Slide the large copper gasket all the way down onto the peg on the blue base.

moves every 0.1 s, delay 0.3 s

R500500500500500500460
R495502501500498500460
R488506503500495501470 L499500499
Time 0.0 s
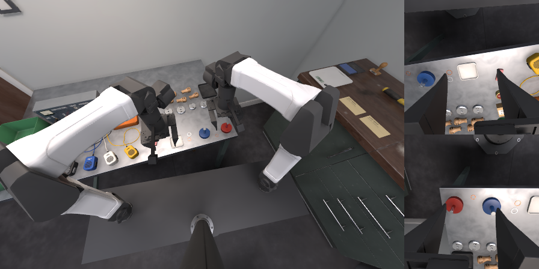C561 R522621322499600500402499482075 L460622301500600500402500482075

R477511507500490501500 L497500499
R465516510500486501500 L494501498
R456522511500484502500 L492500497
R452526511500483502500 L490499496
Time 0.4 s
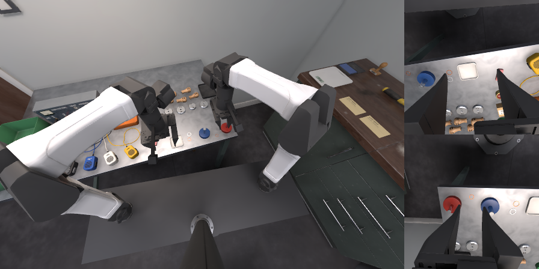C561 R518624323499600500403499476033 L460622301500600500402500482075

R451530511499483502500 L489498496
R452534510499483502500 L488499496
R455538509499483502500 L488499496
R459540507499483501500 L488499496
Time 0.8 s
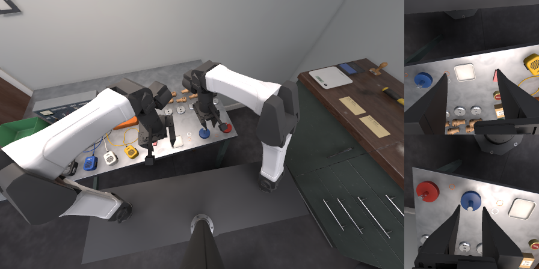C561 R501633328497600500410497456033 L457622299500600499402500482075

R464540506499483501500 L488498496
R471539505499483501500 L489499496
R478536504499483501500 L490499496
R485533502499483501500 L491499496
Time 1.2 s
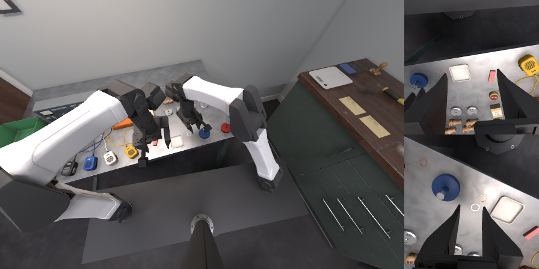C561 R484649331495600498424495435033 L452622298500600500402500482075

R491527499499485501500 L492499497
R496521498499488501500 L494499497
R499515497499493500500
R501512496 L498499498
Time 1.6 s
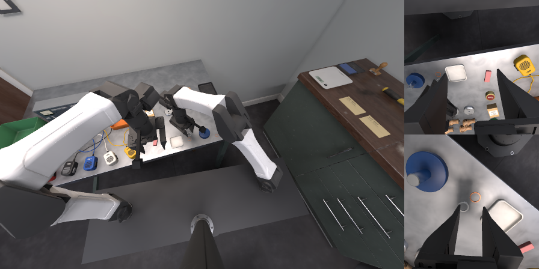C561 R479659333494600497437494422033 L450622297500600500402500482075

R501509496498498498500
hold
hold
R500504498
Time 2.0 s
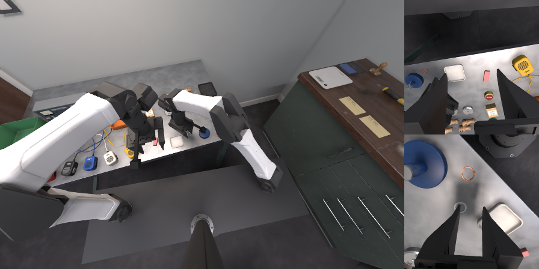C561 R479661333493600497442494419033 L449622297500600500402500482075

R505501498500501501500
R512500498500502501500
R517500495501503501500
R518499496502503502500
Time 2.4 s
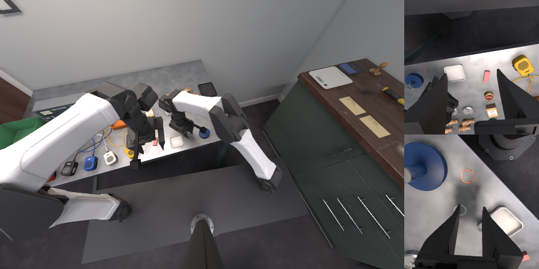C561 R480663333494600497442494419033 L449622297500600500402500482075

R516499497503503503500
R513501498503503504500
R509503499502503503500
R507503499
